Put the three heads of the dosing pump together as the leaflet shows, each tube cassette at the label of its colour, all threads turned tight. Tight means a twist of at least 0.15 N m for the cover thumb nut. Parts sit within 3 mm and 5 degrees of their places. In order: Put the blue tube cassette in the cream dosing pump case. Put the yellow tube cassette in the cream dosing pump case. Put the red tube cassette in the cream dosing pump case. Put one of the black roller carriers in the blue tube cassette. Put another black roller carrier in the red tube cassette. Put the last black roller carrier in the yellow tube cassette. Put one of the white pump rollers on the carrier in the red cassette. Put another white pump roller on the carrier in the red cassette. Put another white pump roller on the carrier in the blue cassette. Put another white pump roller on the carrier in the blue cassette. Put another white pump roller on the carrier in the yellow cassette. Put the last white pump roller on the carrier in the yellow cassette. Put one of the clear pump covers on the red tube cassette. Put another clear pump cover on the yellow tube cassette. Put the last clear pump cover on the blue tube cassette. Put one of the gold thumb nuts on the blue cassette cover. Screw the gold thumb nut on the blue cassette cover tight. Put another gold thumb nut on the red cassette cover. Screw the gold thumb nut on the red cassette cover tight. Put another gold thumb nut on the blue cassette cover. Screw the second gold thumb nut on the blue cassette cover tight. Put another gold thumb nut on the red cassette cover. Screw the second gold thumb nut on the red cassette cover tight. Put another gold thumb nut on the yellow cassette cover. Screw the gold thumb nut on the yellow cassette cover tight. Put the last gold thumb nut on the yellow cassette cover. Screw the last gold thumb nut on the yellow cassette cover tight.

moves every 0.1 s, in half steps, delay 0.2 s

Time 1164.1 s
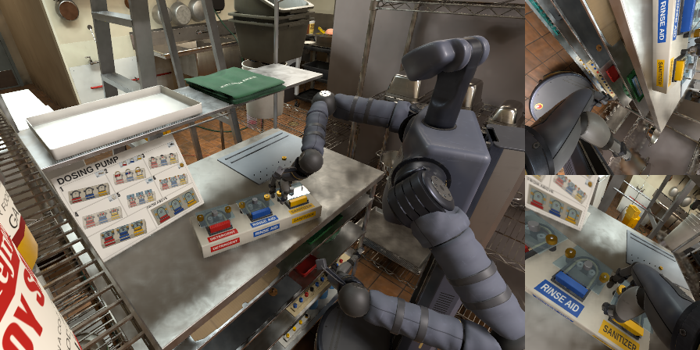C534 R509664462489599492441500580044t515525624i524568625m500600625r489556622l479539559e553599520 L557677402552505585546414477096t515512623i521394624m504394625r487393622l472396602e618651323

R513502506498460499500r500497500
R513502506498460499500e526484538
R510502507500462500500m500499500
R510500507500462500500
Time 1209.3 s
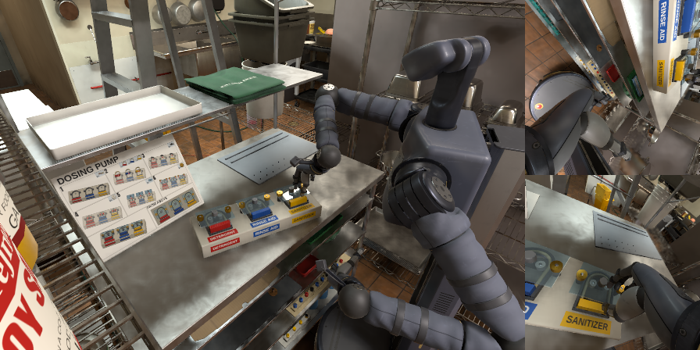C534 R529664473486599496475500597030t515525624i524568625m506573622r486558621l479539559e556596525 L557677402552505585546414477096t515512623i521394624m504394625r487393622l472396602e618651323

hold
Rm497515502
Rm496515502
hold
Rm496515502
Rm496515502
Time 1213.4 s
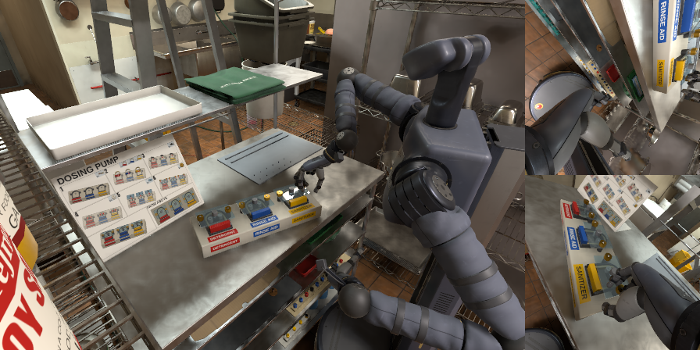C534 R538664474495599487404499527037t515525624i524569625m504585626r487561619l479539559e580587548 L557677402552505585546414477096t515512623i521394624m504394625r487393622l472396602e618650324

R494506504498518499500r499514503e481502485
R491506500499532497500r501515503
R487504499499538497500r503515503
R486504498498540499500r503514503
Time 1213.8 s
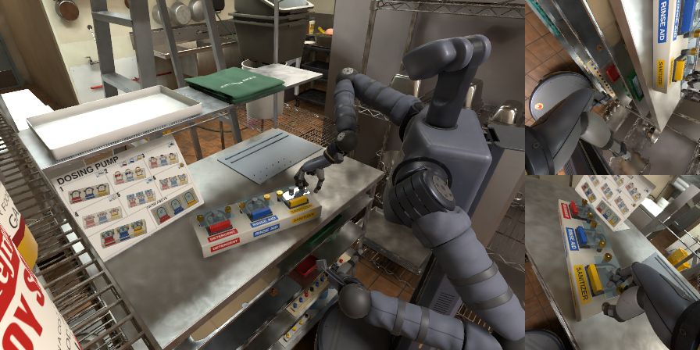C534 R537664474494599487408499538037t515525624i524569625m505585626r487563619l479539559e575587545 L557677402552505585546414477096t515512623i521394624m504394625r487393622l472396602e618650324

R486504498500540500500r504514503
R483504499500540500500e461512465
R483504499500540500500e465510466
R484504501500538500500r500514503e470512469
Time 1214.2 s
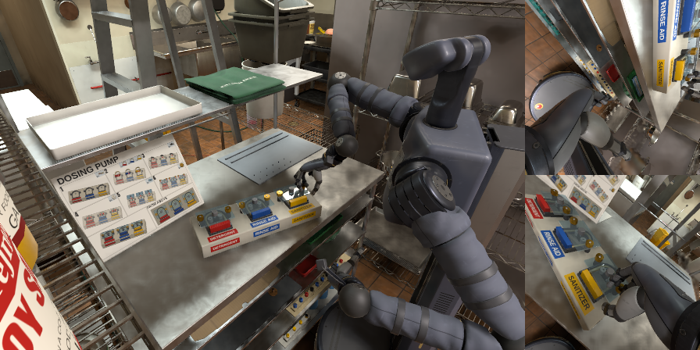C534 R535664473491599489420500561036t515525624i524569625m506583626r489563619l479539559e566590537 L557677402552505585546414477096t515512623i521394624m504394625r487393622l472396602e618650324

R489504504500524500500r497513503
Rr495512503
Rr494511503
R500506509498502499500
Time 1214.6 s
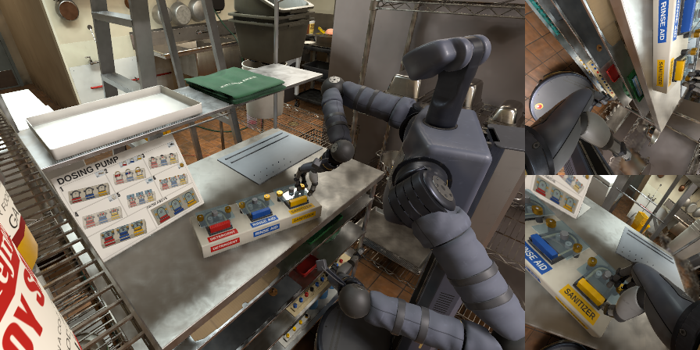C534 R533664472489599491435499576035t515525624i524569625m505580626r488564619l479539559e562591533 L557677402552505585546414477096t515512623i521394624m504394625r487393622l472396602e618650324

R500506509498504499500r496510503
R498506510500518500500r498510503
R491506509500532500500r501510503
R490506508498540499500r503510503
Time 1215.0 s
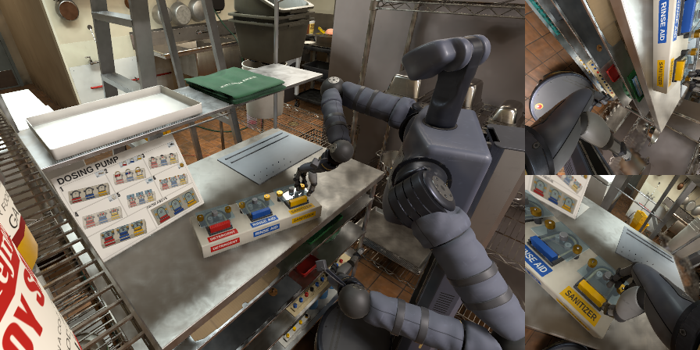C534 R532664472488599492439500579034t515525624i524569625m505579626r486563619l479539559e561592531 L557677402552505585546414477096t515512623i521394624m504394625r487393622l472396602e618650324

R490506508498542499500r503509503
R489506510500540500500r504509503e484512477
R491506511500538500500r503508503
R495506511498524499500i500502501r502509503
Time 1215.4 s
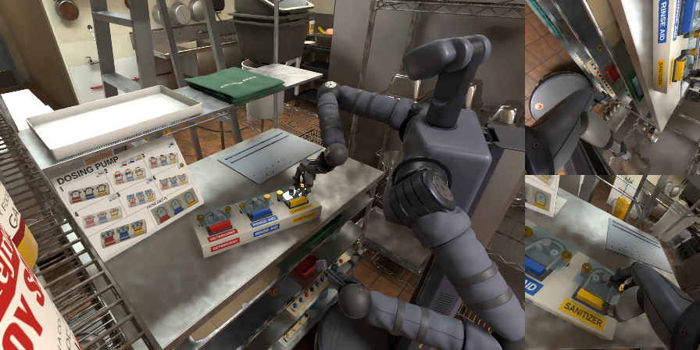C534 R529664472486599495464500593032t515525624i524568625m506576625r489564620l479539559e557595526 L557677402552505585546414477096t515512623i521394624m504394625r487393622l472396602e618651324

R499506511498510499500r499509503
Ri501504501r496510503
Ri501505501r495511503
Ri501503500m500504500r497497502
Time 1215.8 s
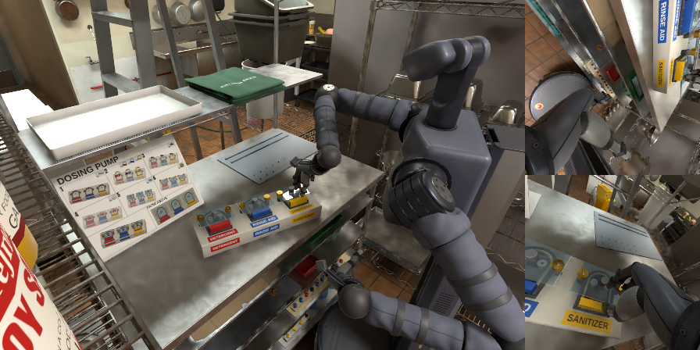C534 R528663472486599496474500597031t515525625i523566625m506576625r490565621l479539559e556596525 L557677402552505585546414477096t515512623i521394624m504394625r487393622l472396602e618651323

Rm501514501r498493501
Rm501515502r498493501
Rm501515502r499493501
Rm499515502r501494499
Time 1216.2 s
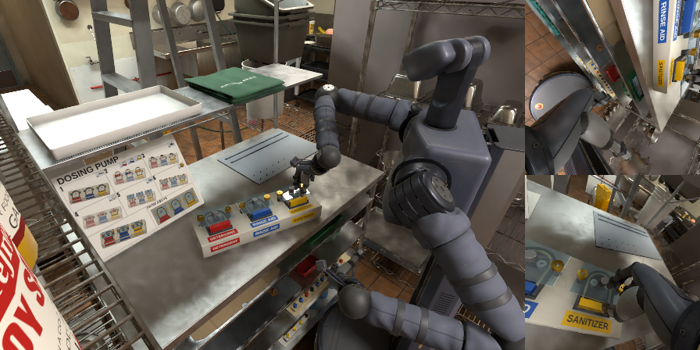C534 R529664473486599496474500597030t515525624i523566624m507575624r486560622l479539559e556596525 L557677402552505585546414477096t515512623i521394624m504394625r487393622l472396602e618651323

Rm498515502r502497499
Rm497515502
Rm495515502
R500506509m495515502
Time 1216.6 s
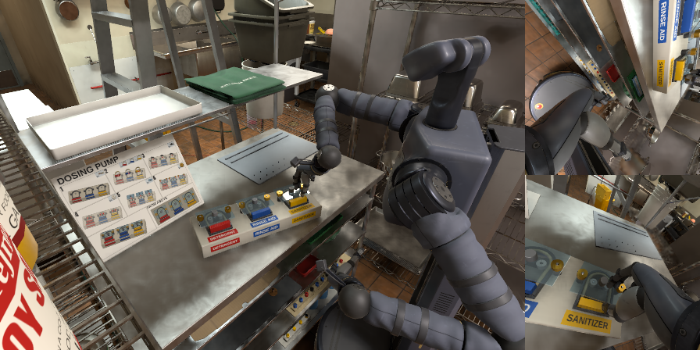C534 R529664472486599496474500597032t515525624i523567625m507576624r487554622l479539559e556596525 L557677402552505585546414477096t515512623i521394624m504394625r487393622l472396602e618651323

Rm494515502
R501506512
Ri501502501m495515502
Rm496515502
R503508512500500500500m497515502
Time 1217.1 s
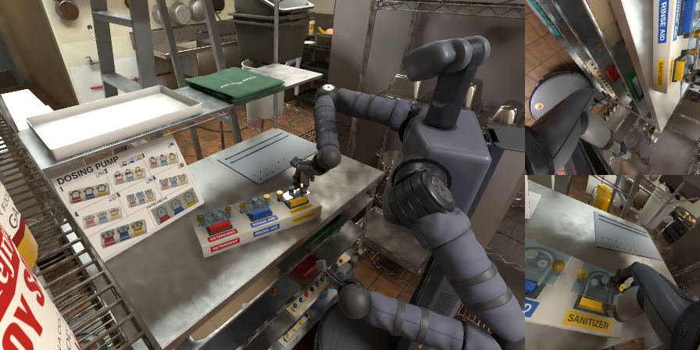C534 R528663472486599496474500597032t515525624i523567625m505577625r487554622l479539559e556596525 L557677402552505585546414477096t515512623i521394624m504394625r487393622l472396602e618651323

R509508513500486500500m498515502
R517508512499472497500m499515502
R518506513499464497500m500515501
R517506512499462497500m501515501
R515508511500462500500m500515501e523484531
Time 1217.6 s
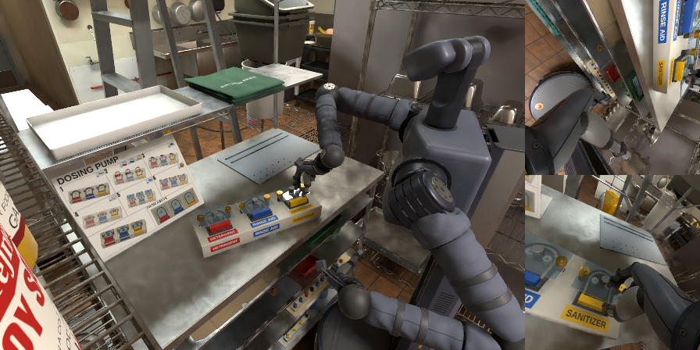C534 R530663472487599494456500590033t515525624i524569625m506578625r487554622l479539559e558594528 L557677402552505585546414477096t515512623i521394624m504394625r487393622l472396602e618651323

R512506512500462500500m499515501
R511504509498462499500m498516500
R511500505498462499500m498513498
R513500501500462500500m499511498
